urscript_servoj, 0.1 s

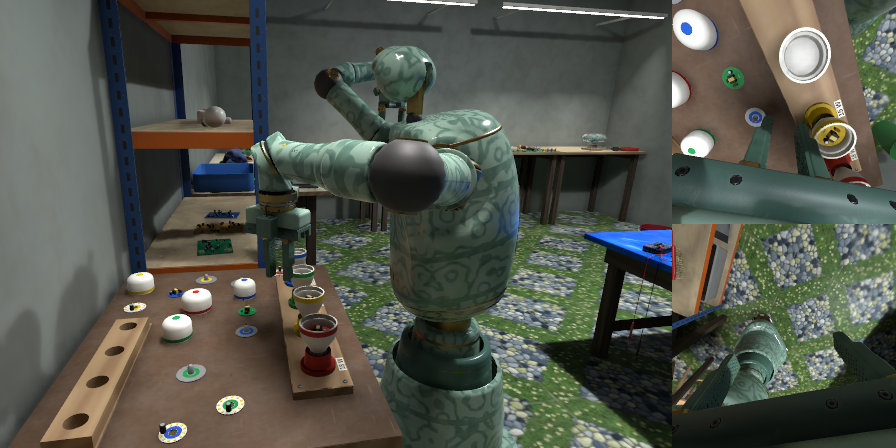R joints 143 19 45 112 1 124 30, 92 -520 337, 0 1 -100, -68 -73 -1, 110. L joints 128 67 -108 126 133 -106 -27, 427 293 114, -1 0 -100, -88 47 1, 26. Torso joints 205. Base. Camera 357 1023 411, -4 -96 -27, -100 4 2
servoj([2.5013, 0.3284, 0.7840, 1.9531, 0.0220, 2.1591, 0.5295]) # right
rq_move(0) # right
servoj([2.2310, 1.1751, -1.8907, 2.2033, 2.3193, -1.8563, -0.4758]) # left
rq_move(194) # left
set_torso([0.205])
set_base([0.000, 0.000, 0.0000])

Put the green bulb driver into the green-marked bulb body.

servoj([2.5003, 0.3279, 0.7845, 1.9539, 0.0219, 2.1594, 0.5299]) # right
servoj([2.1774, 1.0356, -1.9021, 2.0893, 2.2570, -1.7568, -0.3399]) # left
set_base([0.000, 0.000, 0.0003])
